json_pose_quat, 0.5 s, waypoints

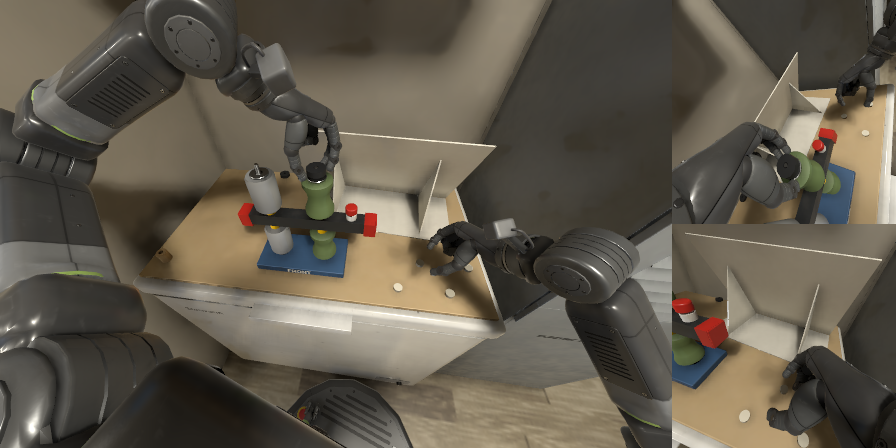R 420 -40 958, -13 48 -87, 97 26 0, 32, tips 16 15 124, 15 79 125, 6 43 74, -10 40 66, -22 39 59. L 387 205 1138, -1 1 -100, -90 43 1, 38, tips 15 -20 124, 24 -74 126, 6 -74 126, -10 -40 61, -22 -40 55. Base. Head 23 44. Camera 97 34 1356, 62 29 -74, 40 -92 -2
{"right": {"position": [0.420, -0.040, 0.958], "rotation": [0.205, -0.588, -0.766, -0.159], "gripper": 0.032, "thumb": [0.016, 0.015, 0.124], "index": [0.015, 0.079, 0.125], "middle": [0.006, 0.043, 0.074], "ring": [-0.010, 0.040, 0.066], "little": [-0.022, 0.039, 0.059]}, "left": {"position": [0.387, 0.205, 1.138], "rotation": [0.003, 0.532, -0.847, -0.005], "gripper": 0.038, "thumb": [0.015, -0.020, 0.124], "index": [0.024, -0.074, 0.126], "middle": [0.006, -0.074, 0.126], "ring": [-0.010, -0.040, 0.061], "little": [-0.022, -0.040, 0.055]}, "base": [0.000, 0.000, 0.000], "head": [0.409, 0.769]}

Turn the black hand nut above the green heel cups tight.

{"right": {"position": [0.420, -0.041, 0.959], "rotation": [0.205, -0.588, -0.766, -0.160], "thumb": [0.016, 0.015, 0.125], "little": [-0.022, 0.039, 0.060]}, "left": {"position": [0.387, 0.203, 1.139], "rotation": [0.002, 0.749, -0.663, -0.002], "gripper": 0.039, "ring": [-0.010, -0.040, 0.065], "little": [-0.021, -0.039, 0.058]}}
